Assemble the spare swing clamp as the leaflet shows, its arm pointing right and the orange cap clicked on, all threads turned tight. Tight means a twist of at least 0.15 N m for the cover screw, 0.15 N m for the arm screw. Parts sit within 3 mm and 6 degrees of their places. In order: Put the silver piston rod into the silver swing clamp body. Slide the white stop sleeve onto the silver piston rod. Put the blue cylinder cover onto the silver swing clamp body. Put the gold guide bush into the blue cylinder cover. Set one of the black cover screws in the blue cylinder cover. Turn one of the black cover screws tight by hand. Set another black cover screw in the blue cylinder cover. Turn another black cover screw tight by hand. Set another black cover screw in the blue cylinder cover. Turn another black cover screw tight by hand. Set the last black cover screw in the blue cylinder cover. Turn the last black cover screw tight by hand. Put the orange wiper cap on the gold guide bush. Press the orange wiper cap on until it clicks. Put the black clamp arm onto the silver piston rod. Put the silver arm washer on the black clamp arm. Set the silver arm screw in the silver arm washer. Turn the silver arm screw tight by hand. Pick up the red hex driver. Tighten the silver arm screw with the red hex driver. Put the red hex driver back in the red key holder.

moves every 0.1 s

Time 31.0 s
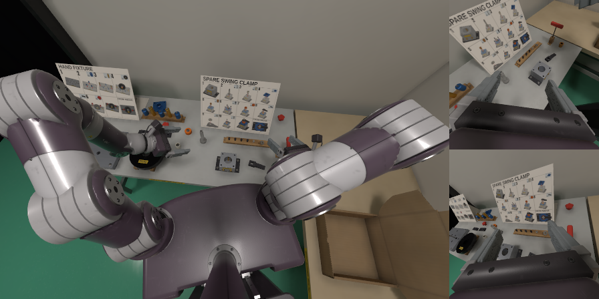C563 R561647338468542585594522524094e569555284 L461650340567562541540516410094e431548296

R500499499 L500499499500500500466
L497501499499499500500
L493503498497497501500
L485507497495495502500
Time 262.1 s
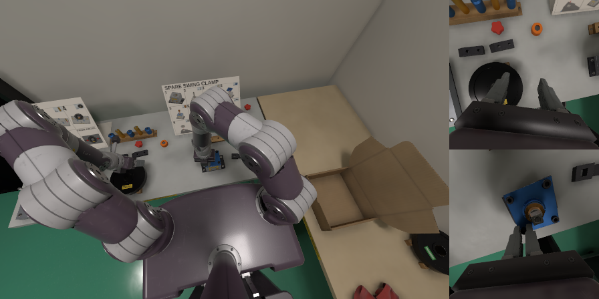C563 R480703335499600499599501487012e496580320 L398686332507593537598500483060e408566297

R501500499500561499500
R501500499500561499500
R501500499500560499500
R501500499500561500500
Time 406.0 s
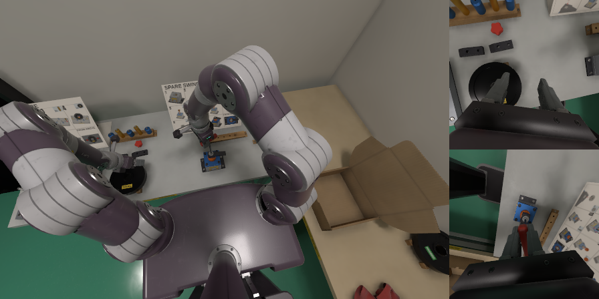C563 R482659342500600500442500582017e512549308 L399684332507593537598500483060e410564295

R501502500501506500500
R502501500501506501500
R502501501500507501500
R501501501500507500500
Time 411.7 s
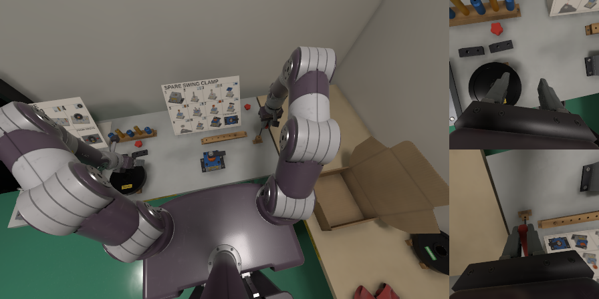C563 R556676375500600501402500483017e551563332 L398684332507593537598500483060e410564294

R501502499500499500500
R501504499
R500505499
R500505499
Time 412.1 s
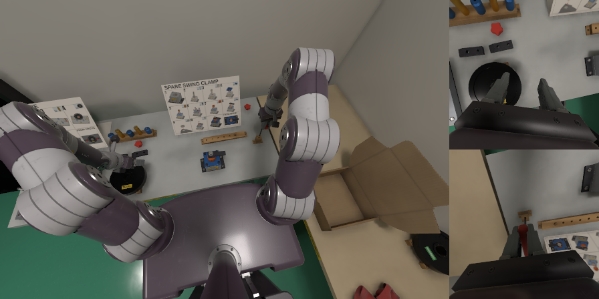C563 R556677375500600501402500482017e551564333 L398684332507593537598500483060e410564294

R500505499
R502505499500500501500
R501504499
R501504499
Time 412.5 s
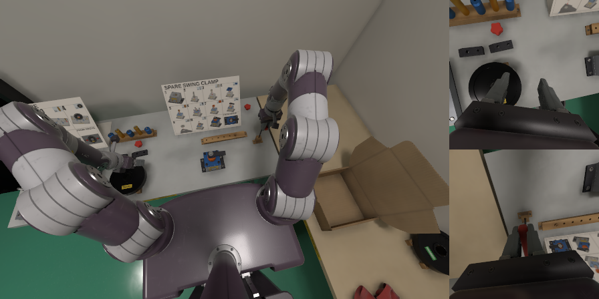C563 R557680375499600500402499482017e551566334 L398684332507593537598500483060e410564294

R500505499
R500505499
R500504499
R501503499
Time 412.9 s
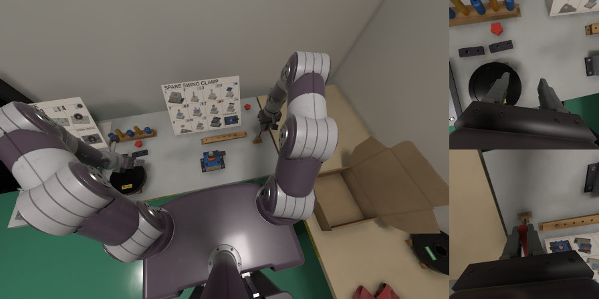C563 R556682375499600500402499482017e551568335 L398684332507593537598500483060e410564294

hold
hold
hold
R500505499
R500511499
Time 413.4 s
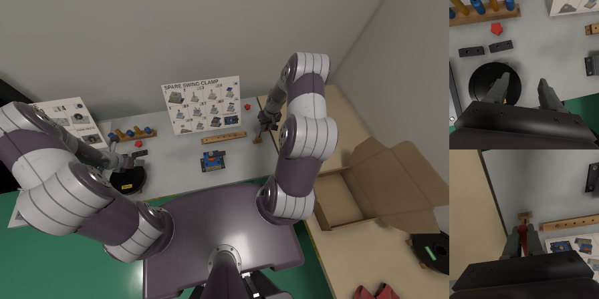C563 R557683375499600500402499482017e552569336 L398684332507593537598500483060e410564294

R500518498
R500520499
R500515499
R500508499500500500525
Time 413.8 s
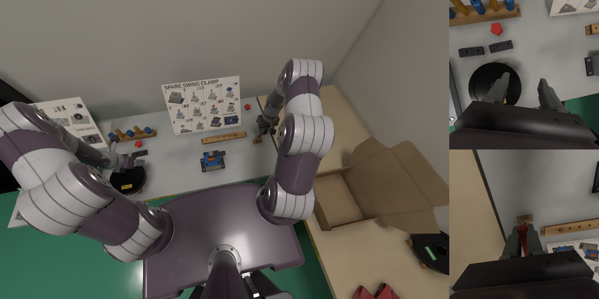C563 R556691375499600500402499482017e552574338 L398684331507593537598500483060e410564294

hold
hold
hold
R500498499
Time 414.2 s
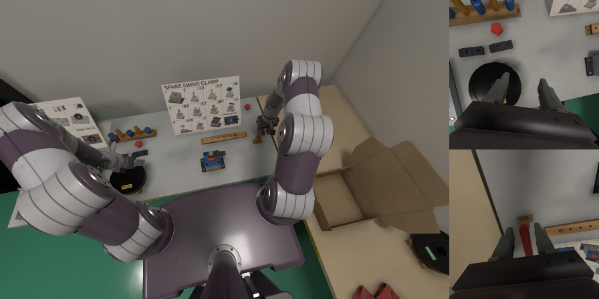C563 R556692375499600500402499482042e552575339 L398684332507593537598500483060e410564294

R500492499
R501484497501500500518
R503472488
R505464477
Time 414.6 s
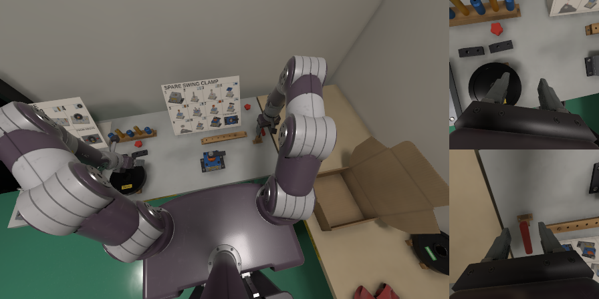C563 R557686373499600501402499482060e552569335 L398684331507593537598500483060e410564294

R507464468
R508471463
R506480469
R504489479
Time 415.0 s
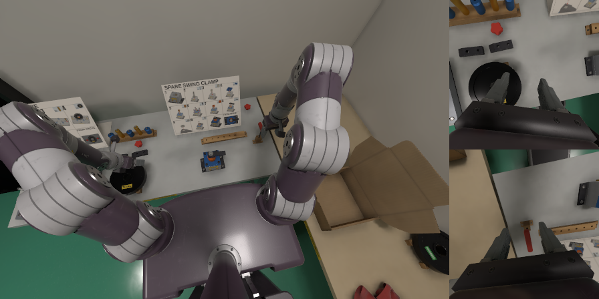C563 R559673361499600502402500482060e553556325 L398684332507593537598500483060e410564295

R502495490
hold
R501499498
hold
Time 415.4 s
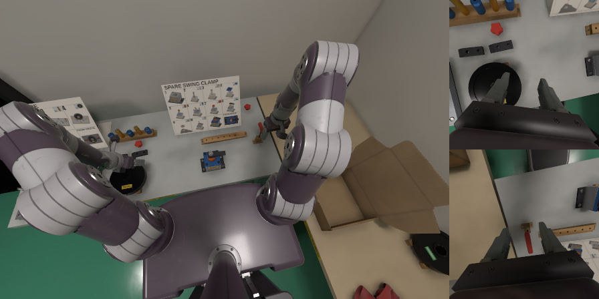C563 R560672358499600501402499482060e553555323 L398684332507593537598500483060e410564294

hold
hold
hold
hold
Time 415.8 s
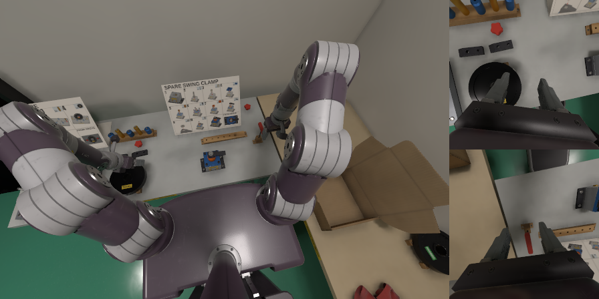C563 R560672358499600501402499482060e553555323 L398684332507593537598500483060e410564295

hold
hold
hold
hold
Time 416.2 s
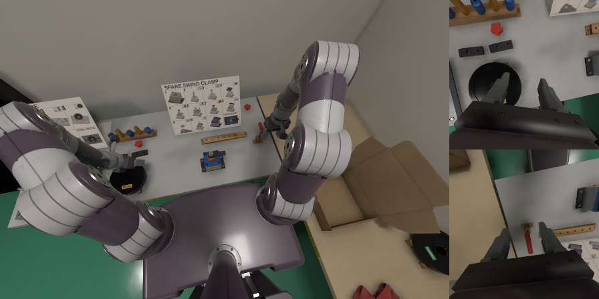C563 R560672358499600501402499482060e553555323 L398684332507593537598500483060e410564294

hold
hold
hold
hold
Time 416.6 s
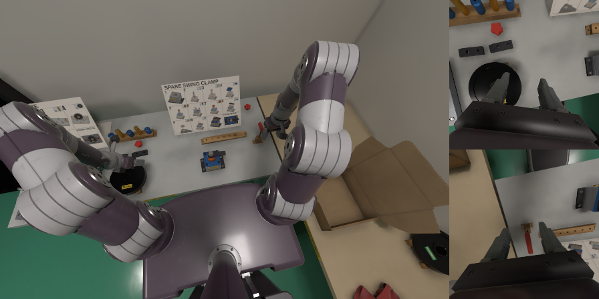C563 R560672358499600501402499482060e553555323 L398684332507593537598500483060e410564294

done
